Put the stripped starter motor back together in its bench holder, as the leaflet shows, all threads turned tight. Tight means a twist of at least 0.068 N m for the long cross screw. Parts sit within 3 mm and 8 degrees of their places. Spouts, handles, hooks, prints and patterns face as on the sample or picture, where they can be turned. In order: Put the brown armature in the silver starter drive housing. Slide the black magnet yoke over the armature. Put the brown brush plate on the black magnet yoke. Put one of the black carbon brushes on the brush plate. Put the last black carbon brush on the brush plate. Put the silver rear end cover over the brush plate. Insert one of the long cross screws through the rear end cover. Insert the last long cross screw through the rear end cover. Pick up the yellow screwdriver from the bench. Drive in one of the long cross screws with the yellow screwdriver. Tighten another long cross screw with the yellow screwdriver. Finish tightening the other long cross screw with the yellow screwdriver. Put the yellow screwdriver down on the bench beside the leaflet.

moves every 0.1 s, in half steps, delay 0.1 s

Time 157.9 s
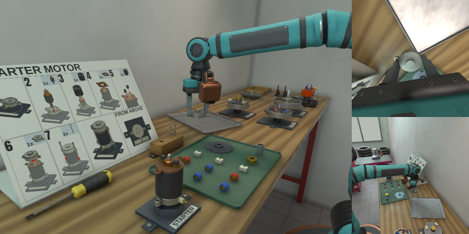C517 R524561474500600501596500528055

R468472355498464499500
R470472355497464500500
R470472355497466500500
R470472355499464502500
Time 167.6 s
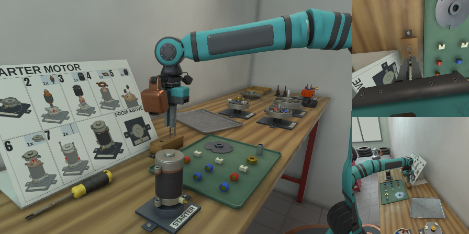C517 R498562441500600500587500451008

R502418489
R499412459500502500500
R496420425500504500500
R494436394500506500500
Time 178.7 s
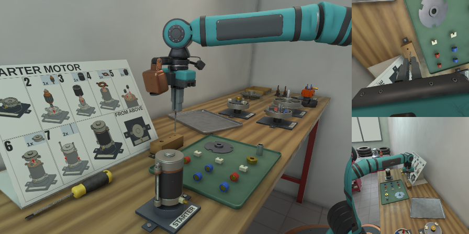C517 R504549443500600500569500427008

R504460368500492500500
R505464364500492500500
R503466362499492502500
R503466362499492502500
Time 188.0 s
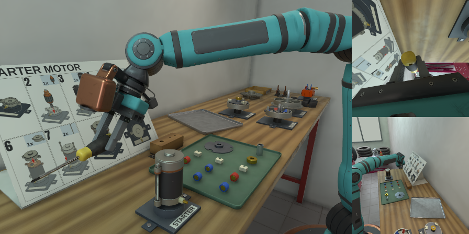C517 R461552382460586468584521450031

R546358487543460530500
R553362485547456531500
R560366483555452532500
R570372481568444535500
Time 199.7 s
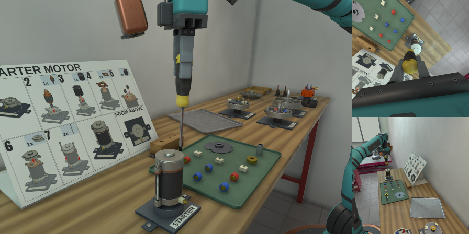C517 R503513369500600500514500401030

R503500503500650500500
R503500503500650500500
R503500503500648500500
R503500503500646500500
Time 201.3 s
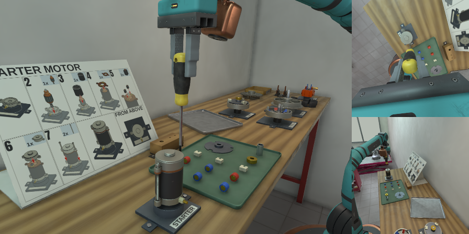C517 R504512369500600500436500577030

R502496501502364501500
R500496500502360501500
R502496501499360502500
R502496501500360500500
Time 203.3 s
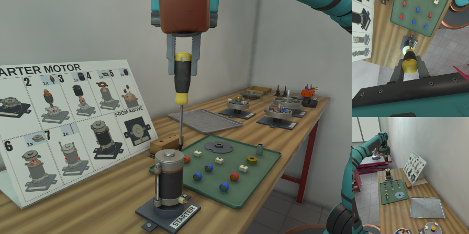C517 R504512369500600500600500501030

R506498502500378500500
R504504501500420500500
R504508501500482500500
R503506500500548500500
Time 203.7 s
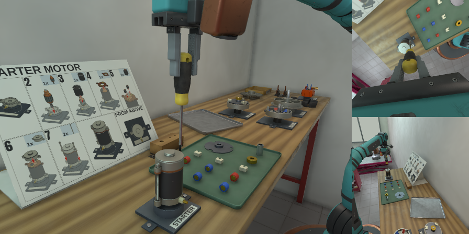C517 R504512369500600500581500559030

R502502501500598500500
R500500500500626500500
R500500500500638500500
R502500501500642500500
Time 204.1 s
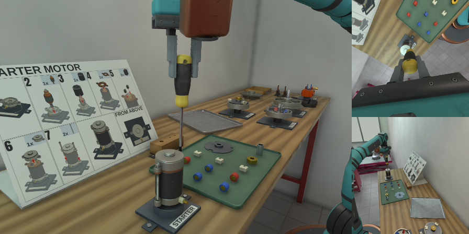C517 R504513369500600500599500512030

R502500501500644500500
R502500501500644500500
R502500501500646500500
R502500501500648500500
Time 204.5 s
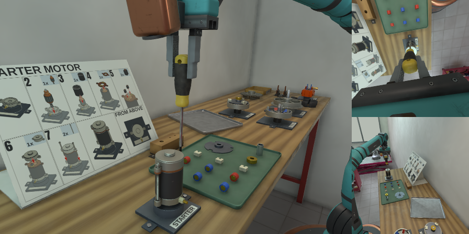C517 R504513369500600500578500437030

R502500504500650500500
R502500504500650500500
R503500503500650500500
R503500503500650500500
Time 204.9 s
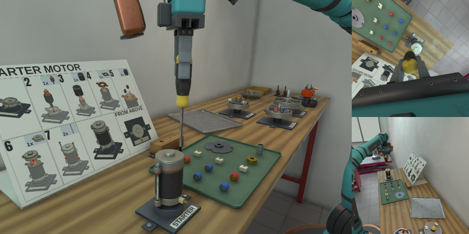C517 R503513369500600500505500400030

R503500503500650500500
R503500503500648500500
R503500503500646500500
R504500501500646500500
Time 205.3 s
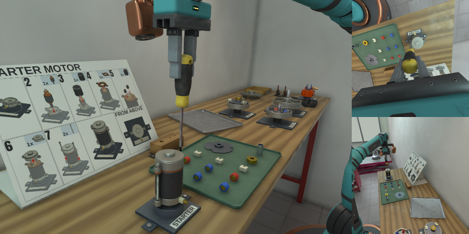C517 R503513369500600500429500429030

R504500501500644500500
R504500501500644500500
R504500501500642500500
R504500501500642500500
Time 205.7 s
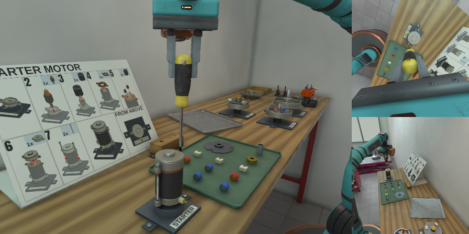C517 R504513369500600500400500502030

R504500501500642500500
R504500501500644500500
R504500501500616500500
R504500501500572500500
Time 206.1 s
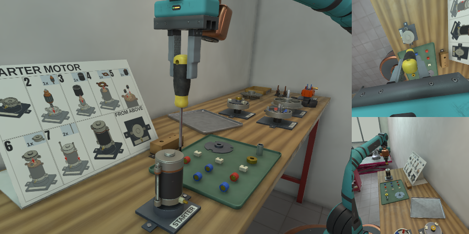C517 R504513369500600500432500573030

hold
R504500501500512500500
hold
hold
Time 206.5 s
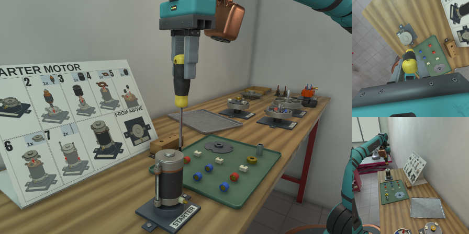C517 R504513369500600500449500586030

hold
R502494501
R503488503500492500500
R503488503500456500500
R503490503500412500500
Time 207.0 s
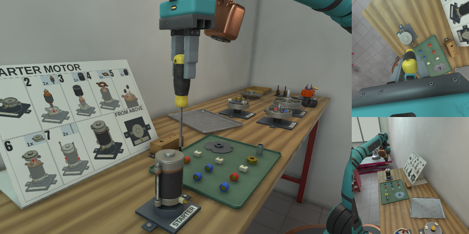C517 R504513369500600500449500586030

R502494501500378500500
R500496503499364502500
R500496503499360502500
R500496503499360502500
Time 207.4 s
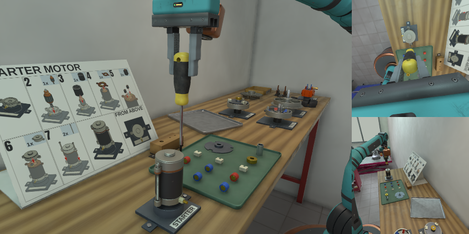C517 R504512369500600500411500545030

R502496501502360501500
R500496500502358501500
R501496498500358500500
R501496498500356500500
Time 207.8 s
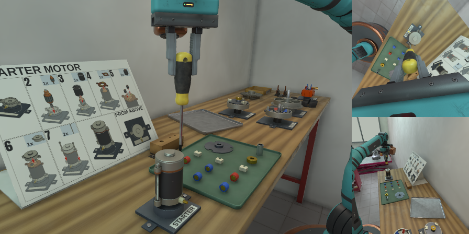C517 R504512370500600500405500468030

R501498498499354502500
R501498498499352502500
R503496500499352502500
R503496500500352500500
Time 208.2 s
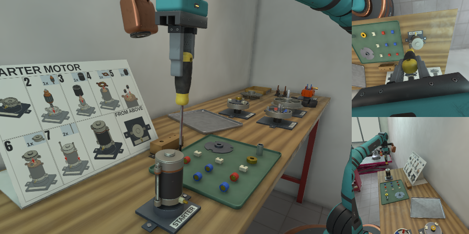C517 R503512369500600500459500409030

R503496500500352500500
R504496498500352500500
R504496498500352500500
R506496500500352500500
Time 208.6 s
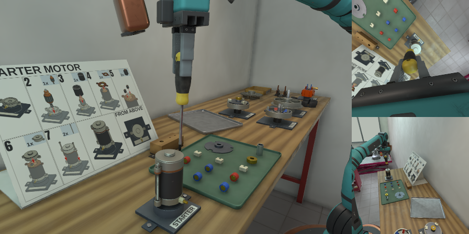C517 R503512369500600500541500409030

R506498500498350499500
R506498500498352499500
R504498501500354500500
R504496501500358500500
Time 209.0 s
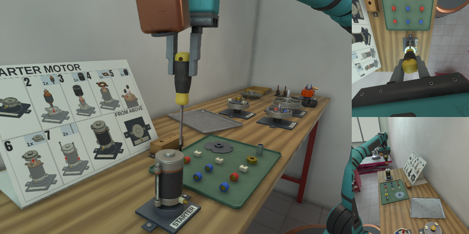C517 R504512368500600500595500469030

R506496502500358500500
R506498502500374500500
R504504501500416500500
R504508501500474500500
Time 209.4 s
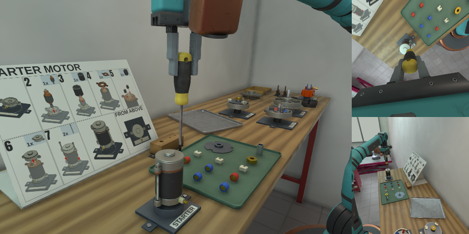C517 R504512369500600500589500546030

R502506501500542500500
R502502501500594500500
R500500500500626500500
R500500500500638500500
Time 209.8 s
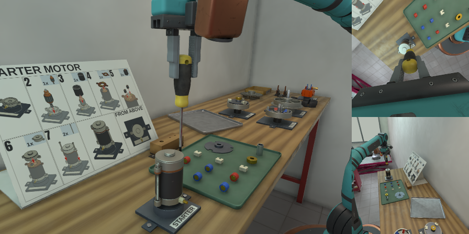C517 R504513369500600500591500541030

R502500501500642500500
R502500501500646500500
R500500503500648500500
R500500503500648500500
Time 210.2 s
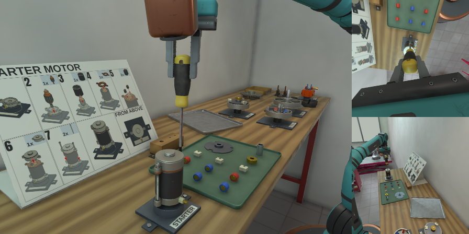C517 R504513369500600500593500464030

R502500504500648500500
R503500503500650500500
R503500503500650500500
R503500503500650500500
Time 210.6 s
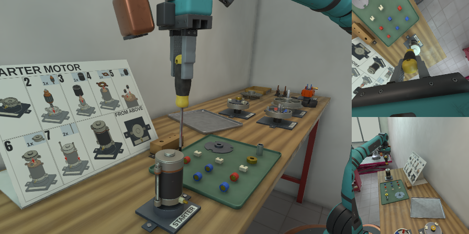C517 R503513369500600500536500407030

R503500503500648500500
R505500504500648500500
R505500504500648500500
R505500504500646500500
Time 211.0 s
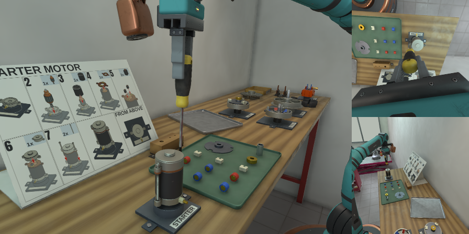C517 R503513369500600500454500411030

R504500501500644500500
R504500501500644500500
R504500501500642500500
R504500501500642500500
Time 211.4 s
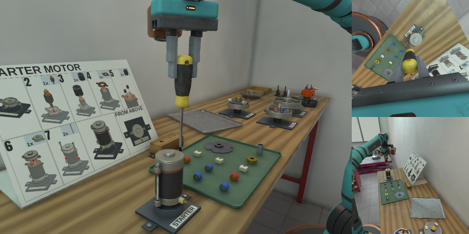C517 R504513370500600500404500473030

R504500501500642500500
R504500501500642500500
R506500500500642500500
R504496501500614500500
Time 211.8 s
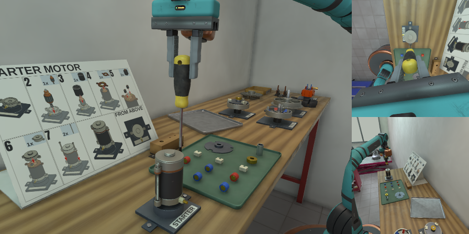C517 R504513369500600500409500541030

R503490500500572500500
R502488501500504500500
R503488503500440500500
R503492503500392500500
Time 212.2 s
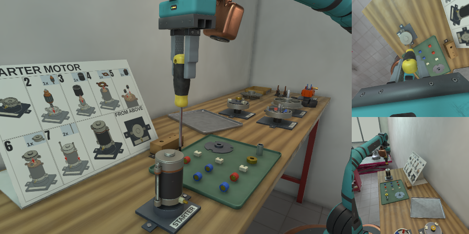C517 R504512369500600500446500584030

R503494503500370500500
R500496503499362502500
R500496503499360502500
R499496502499358502500
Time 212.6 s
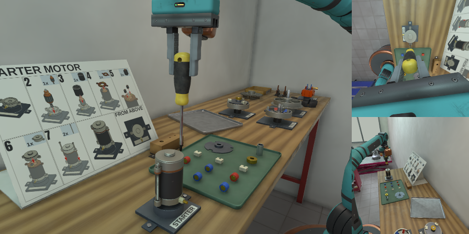C517 R504512370500600500406500534030

R500496500502358501500
R500498500502358501500
R501498498500358500500
R503496500500354500500
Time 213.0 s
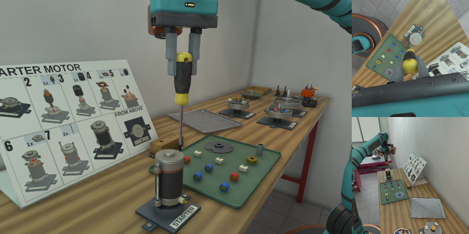C517 R503512369500600500410500456030

R503496500499352502500
R503496500499352502500
R501496498499352502500
R501498498500352500500
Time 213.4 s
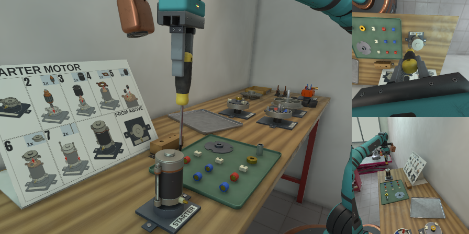C517 R503512369500600500462500408030

R504498498500352500500
R504498498500352500500
R506496500500352500500
R506496500500352500500
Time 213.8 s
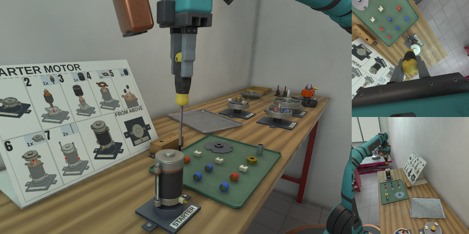C517 R503512369500600500552500415030

R506496500500352500500
R506496500498354499500
R504496501500356500500
R506496502500358500500
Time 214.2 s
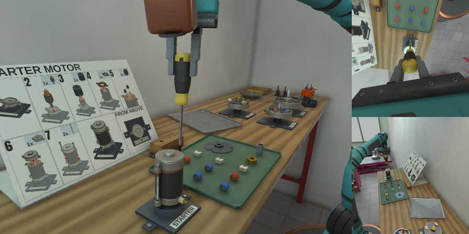C517 R504512368499600500598501481030

R506496502500362500500
R506496502500398500500
R504498501500442500500
hold
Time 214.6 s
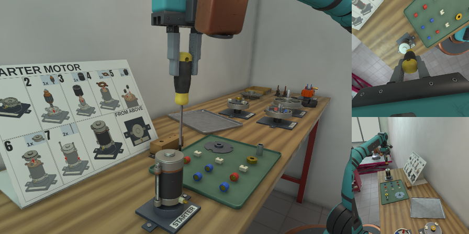C517 R504512369500600500584500554030

hold
R502496501500498500500
hold
hold
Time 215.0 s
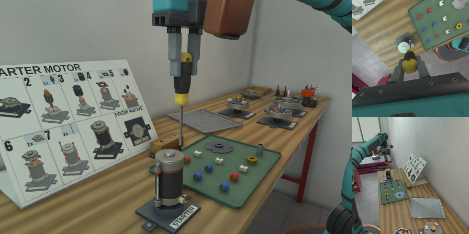C517 R504512369500600500579500562030

hold
R504504501
R504508501500506500500
R504508501500544500500
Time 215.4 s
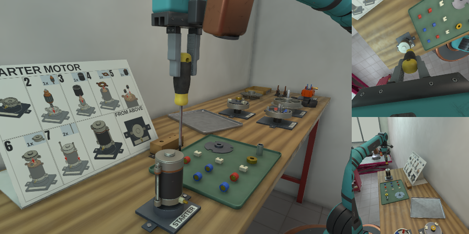C517 R504512369500600500579500562030

R503504500500586500500
R501500498500620500500
R500500500500634500500
R500500500500642500500
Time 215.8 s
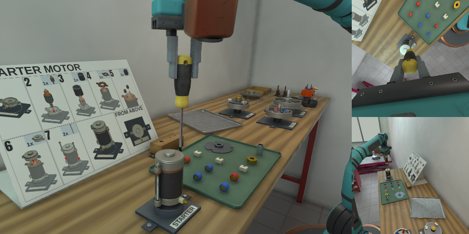C517 R504513368500600500598500520030

R500500503499646502500
R500500503499648502500
R500500503499648502500
R500500503500650500500
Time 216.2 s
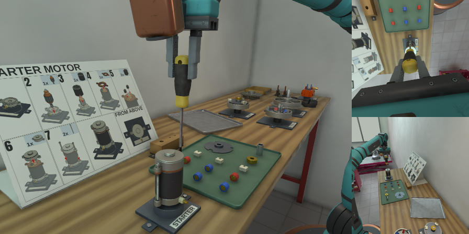C517 R504513369500600500582500442030

R500500503500650500500
R502500504500650500500
R503500503500650500500
R503500503500650500500
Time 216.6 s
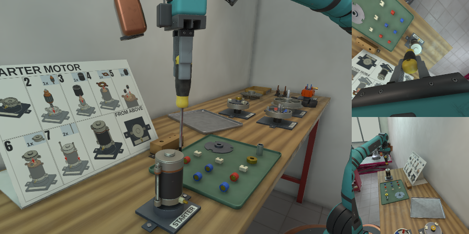C517 R503513369500600500512500401030

R503500503500650500500
R505500504500648500500
R505500504500646500500
R505500504500644500500
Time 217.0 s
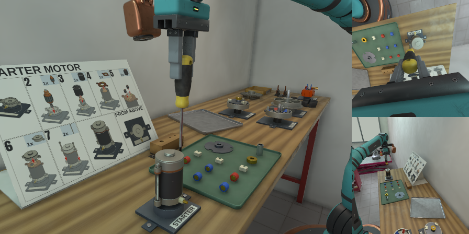C517 R503513369500600500434500425030

R506500502500644500500
R504500501500644500500
R504500501500642500500
R504500501500642500500
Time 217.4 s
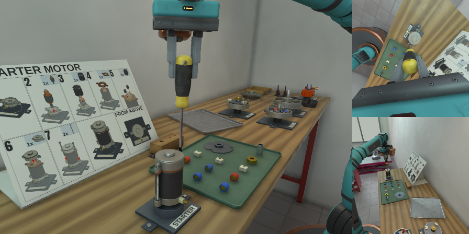C517 R504513370500600500400500496030

R504500501500642500500
R506500500500642500500
R506498500500626500500
R503492500500586500500
